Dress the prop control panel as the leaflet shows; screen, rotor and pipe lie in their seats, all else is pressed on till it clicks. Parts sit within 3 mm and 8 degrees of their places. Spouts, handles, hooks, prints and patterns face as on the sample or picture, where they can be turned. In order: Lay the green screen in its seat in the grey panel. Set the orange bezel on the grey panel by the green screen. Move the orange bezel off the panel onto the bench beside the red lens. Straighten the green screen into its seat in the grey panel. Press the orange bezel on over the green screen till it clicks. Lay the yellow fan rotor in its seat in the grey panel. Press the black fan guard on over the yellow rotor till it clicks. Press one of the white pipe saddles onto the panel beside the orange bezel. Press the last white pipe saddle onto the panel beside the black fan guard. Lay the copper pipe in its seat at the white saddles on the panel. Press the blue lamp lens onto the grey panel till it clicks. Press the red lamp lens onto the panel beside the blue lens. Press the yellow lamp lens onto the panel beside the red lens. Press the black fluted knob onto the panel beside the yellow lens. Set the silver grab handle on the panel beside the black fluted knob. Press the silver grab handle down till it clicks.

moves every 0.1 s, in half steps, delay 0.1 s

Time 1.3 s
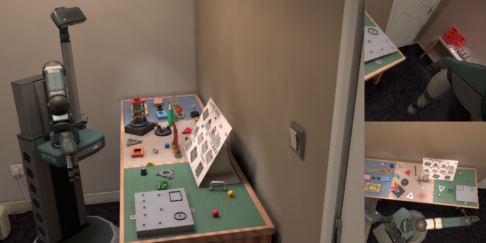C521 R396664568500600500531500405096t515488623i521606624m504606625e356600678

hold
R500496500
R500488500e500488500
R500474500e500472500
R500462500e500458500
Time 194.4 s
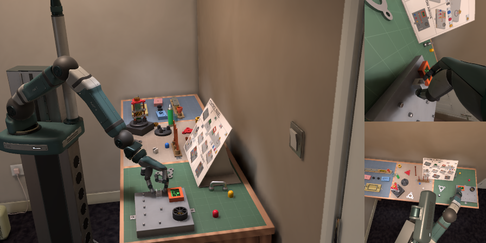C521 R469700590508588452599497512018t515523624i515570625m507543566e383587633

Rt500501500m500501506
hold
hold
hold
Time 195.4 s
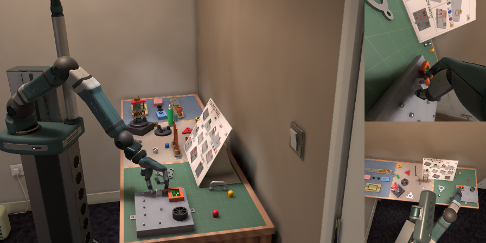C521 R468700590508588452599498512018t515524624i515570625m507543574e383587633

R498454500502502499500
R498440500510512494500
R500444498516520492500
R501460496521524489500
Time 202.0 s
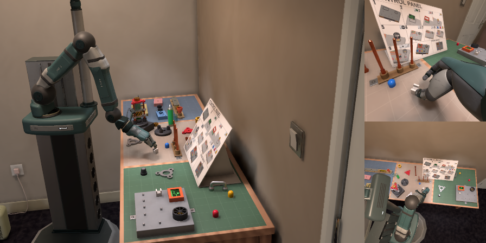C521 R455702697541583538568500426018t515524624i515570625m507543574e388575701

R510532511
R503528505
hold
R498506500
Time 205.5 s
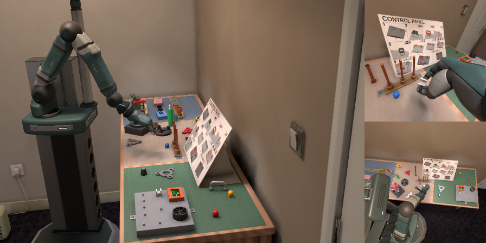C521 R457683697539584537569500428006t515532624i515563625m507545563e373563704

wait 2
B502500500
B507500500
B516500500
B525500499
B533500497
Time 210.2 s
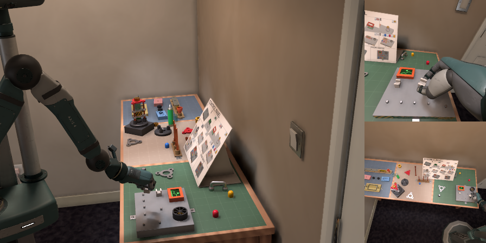C521 R461683565510584553598500482006t515533624i515563625m507545563e389563522

B566505570
B561504566
B555504558
B548503551
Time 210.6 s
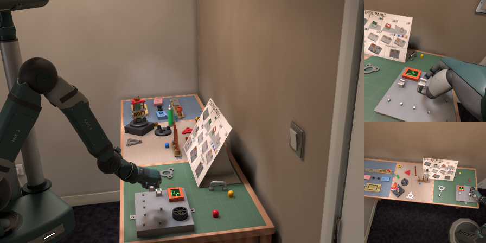C521 R465683568498584554600500503006t515532624i516563625m507545563e403563510

B541503544
R500500500 B534502534
B526502526
B518501517
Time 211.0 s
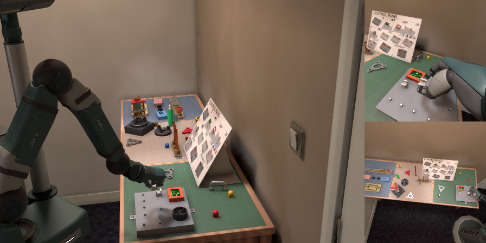C521 R467683570491584553599500516006t515532624i516563625m507545563e413563505

R500498498 B509501509
hold
hold
hold
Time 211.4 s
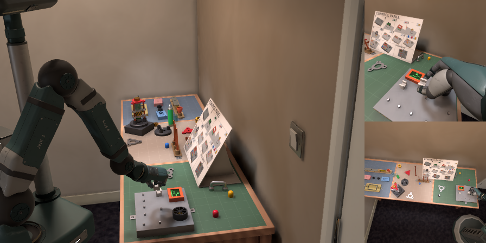C521 R469682569490584553598500519006t515532624i516563625m507545563e417563503

hold
hold
hold
hold
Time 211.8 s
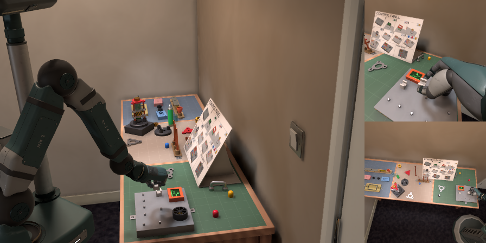C521 R468682570490584553598500519006t515532624i516563625m507545563e417563503

R500500500
hold
hold
R510512484502504500500
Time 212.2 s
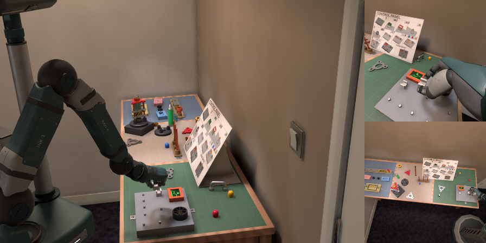C521 R468682570490584553598500519006t515532624i516563625m507545563e417563503

R519524472504510499500
R516536475
R510540486500504500500
R503528495500502500500
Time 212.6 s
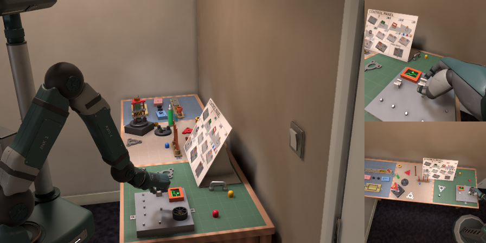C521 R471688566492583555599499515006t515532624i516563625m507545563e420565504

R501512496
hold
hold
hold
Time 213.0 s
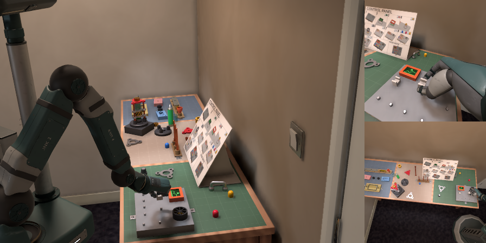C521 R471690565493583555599499514006t515532624i516563625m507545563e423567506

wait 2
R503520497500502500500
R507540496501504502500
R507544498
R504536499
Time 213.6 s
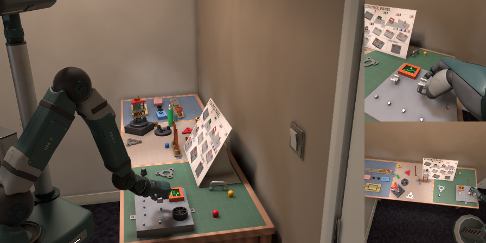C521 R472694565493583555599500513006t515532624i516563625m507545563e425570508

R500530498
R499528498
R500518498
hold
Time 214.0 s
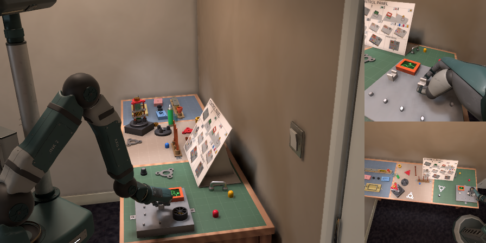C521 R472700565493583556599500512006t516532624i516562625m507545563e429574511

hold
hold
R498504500
R498496500
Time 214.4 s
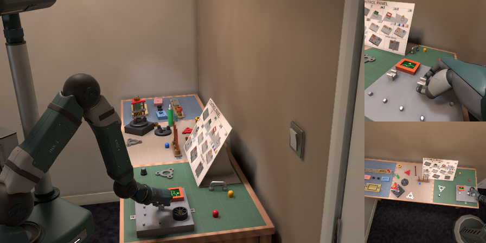C521 R472700565493583556599500512006t517532624i516562625m507545563e429575512

R500486500500500498500
R499490498503500497500
R499498498503500497500
R498500500503500497500
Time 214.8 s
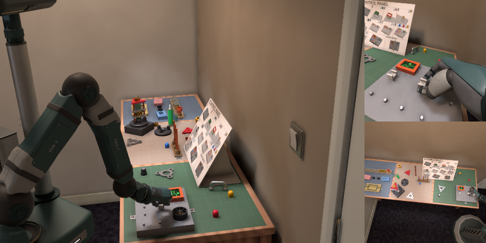C521 R472699565494583556599499512006t515532624i516562625m507545563e428574511

R498502500503500497500
R498506500503500497500
R500512500
R500514500
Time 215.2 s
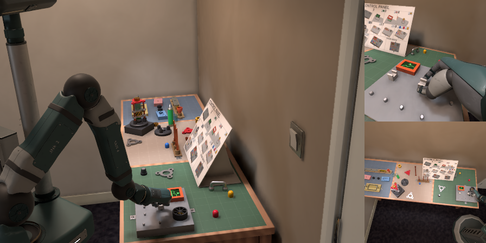C521 R472700564495582558599497512006t515532624i516562625m507545563e429575512

hold
hold
R500504500
hold
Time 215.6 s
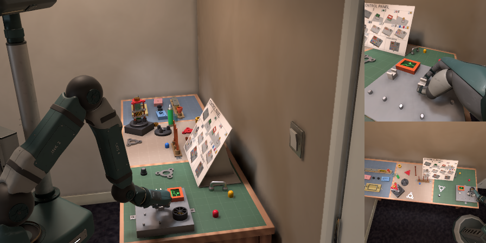C521 R472701564496581558599496512006t515532624i516562625m507545563e430576513

hold
hold
hold
R500514500
R500526500
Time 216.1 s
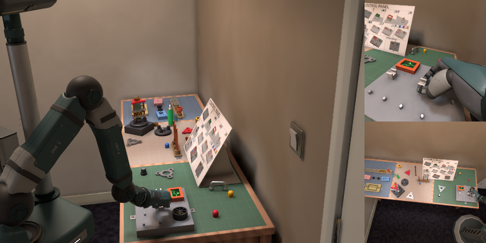C521 R472702564496581558599496512006t515532624i516562625m507545563e430576513

R498534500
R500540500
R500538500
hold
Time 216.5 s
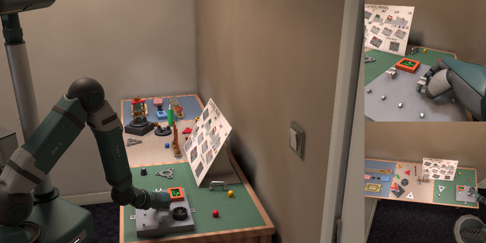C521 R472703564497581559599495512006t518533624i516562625m507545563e432578514

R500536502
hold
R500534502
R501524502
R501512502
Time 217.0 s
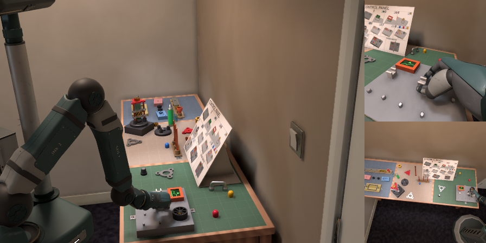C521 R472703564497580559599495512005t518533623i516563625m507545563e432578514

R501502502
R500496500
R500496500
Rt504530487
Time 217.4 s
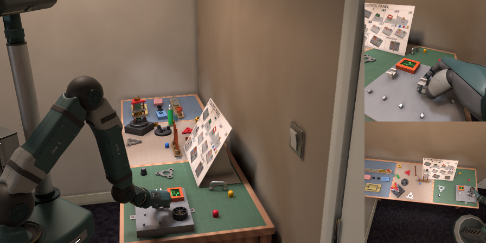C521 R472702564496581558599496512006t516533623i516563625m507544563e430577513

hold
hold
R500496500
hold
R500496500
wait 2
Rt502516495i503484495
Rt500501500i500500501
Rt500498500i500502500
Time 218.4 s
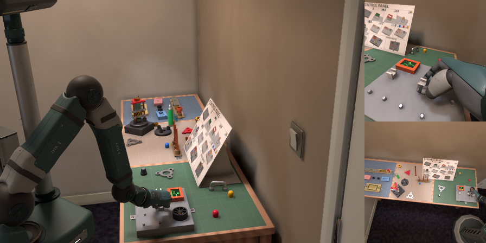C521 R472702564496582558599497512007t515532624i516563625m507544563e430576513

Rt500496500i499504500
Rt500493499i500506499m500500502
Rt501493500i500506500m500500506
R498500500t500496500i500502500
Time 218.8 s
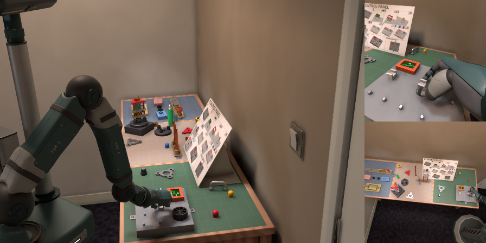C521 R472701564496581558599496512015t515526624i515568625m507544564e430576512

Rm499500506
Rm499499505
hold
Rm500500503
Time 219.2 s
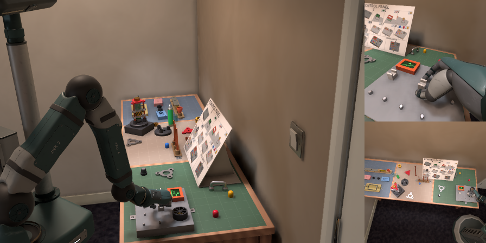C521 R472701564496581558599496512018t515524624i515570625m506544572e430576512

hold
hold
R500474500m500500501
R502444500t500504500i500495500
R512414501500502500500
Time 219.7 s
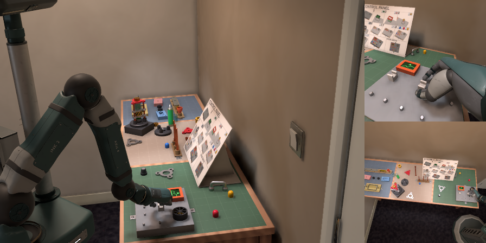C521 R472698565496581558599496512018t515524624i515570625m506544574e429575512

R529400501500504502500
R555402503501510502500t500500501i500499500
R575414504501512502500t500504499i500494498m500500499
R588426503501514504500t500502500i500499500m500500501
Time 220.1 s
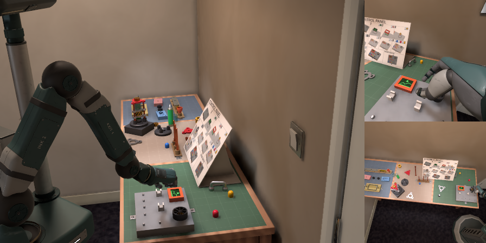C521 R480679565498581559600498508013t515527624i515565625m506543574e420563501

R589432499499514504500t500505499i500495499m500500499
R577442496500512502500t500509498i501491498m500500497
R557456495500508500500t500501500i500499500m500501500
R532476496t499497501i499505501m500500501
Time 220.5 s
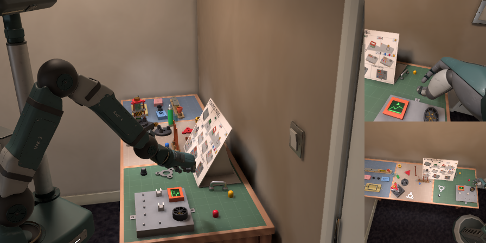C521 R496666566500581559600500499002t516534623i516557624m506543572e419561496

R513492497500502500500
Rt500497501
hold
hold
hold
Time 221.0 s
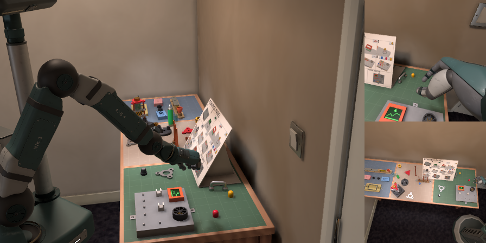C521 R499664565501581558600500498010t515529624i515564625m506544574e419561495

R498500500 B498500499
B494500495
B488500489
B481500485
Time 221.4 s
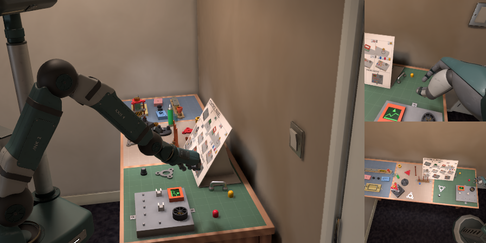C521 R499664564502581558600500496010t515529624i515564625m506544574e419561495

B475500483
B468500480
R500500498 B462500474
B456500468
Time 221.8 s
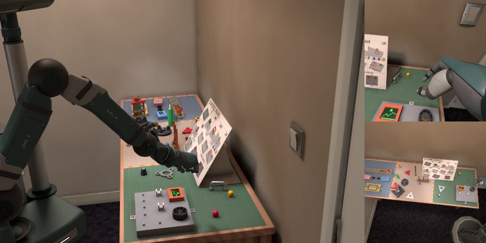C521 R497664560507581558599500488010t515529624i515564625m506544574e412561498

B451500462
B446501456
B442501449
B438502444
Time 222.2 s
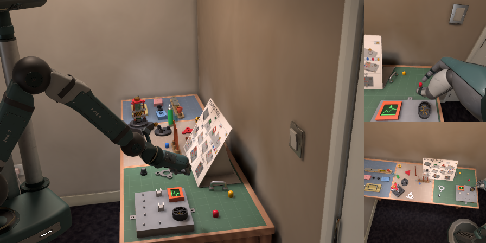C521 R491664557514581557597500475010t515529624i515564625m506544574e400561506

B434502440
R500500498 B431503435
B428503431
B426504429
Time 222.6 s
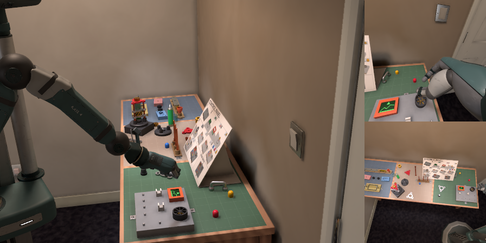C521 R482664553524581553591500458010t515529624i515564625m506544574e384561519

B424504427
B423504425
B424505425
B423505424
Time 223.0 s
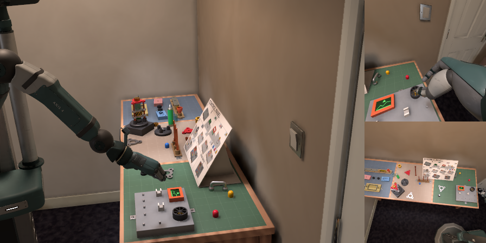C521 R472664550535581547580500441010t515529624i515564625m506544574e369561536

R500500498 B424505426
B425505429
B426505429
R500500498 B429504433
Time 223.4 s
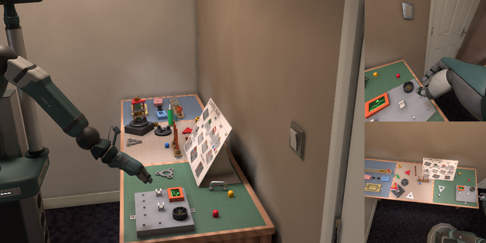C521 R461664548544581538566500425010t515529624i515564625m506544574e357561557

B432504436
B436504438
B440504442
B444503447
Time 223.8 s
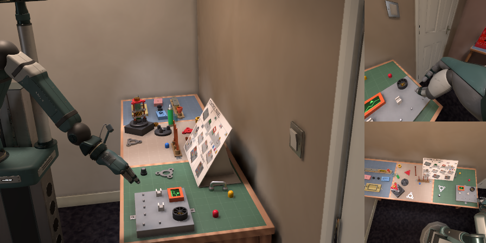C521 R452664549550581530551500414010t515529624i515564625m506544574e351561577

R500500500 B449503453
B454502457
R500500498 B460502462
B465502468
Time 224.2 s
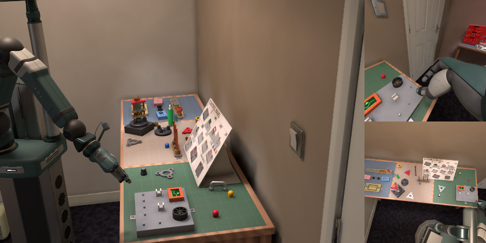C521 R445664551554581523539500408010t515529624i515564625m506544574e349561593

R500500500 B472501474
R500500500 B478501482
B485501487
R500500500 B492501492
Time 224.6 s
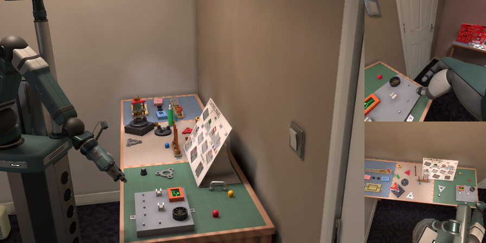C521 R442664553555581519532500405010t515529624i515564625m506544574e349561603

B496501497
B495501500
B489501502
B481501506
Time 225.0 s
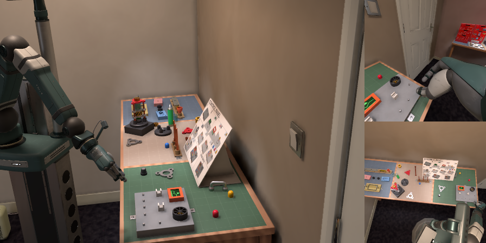C521 R442664554555581519531500405010t515529624i515564625m506544574e349561605

B473500511
B467500516
B461500520
B456499522
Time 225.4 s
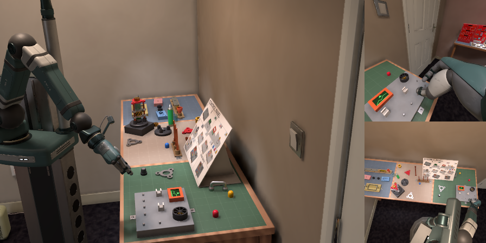C521 R447664567555581519533500406010t515529624i515564625m506544574e352561615

R500500502 B450499525
B445498525
B439498526
B435498528
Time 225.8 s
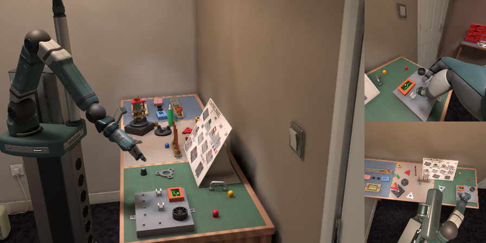C521 R457664595554581523538500408010t515529624i515564625m506544574e359561636

B432497527
B429497528
B426497528
B424497526
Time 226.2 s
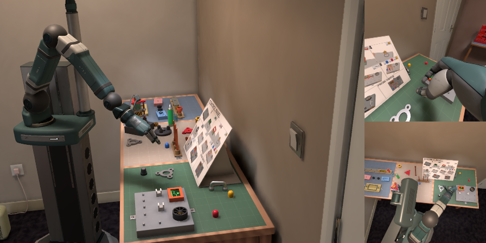C521 R467664632552581526545500411010t515529624i515564625m506544574e367561666

B423497527
B423497526
B423497525
B424497524
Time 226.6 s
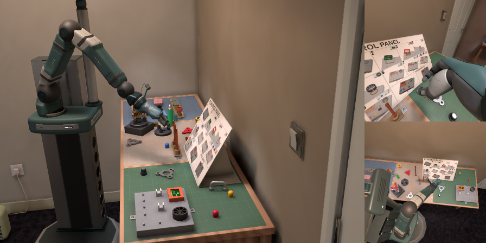C521 R476664676550581531552500415010t515529624i515564625m506544574e373561700

B424497523
B426498523
B428498522
B432498522
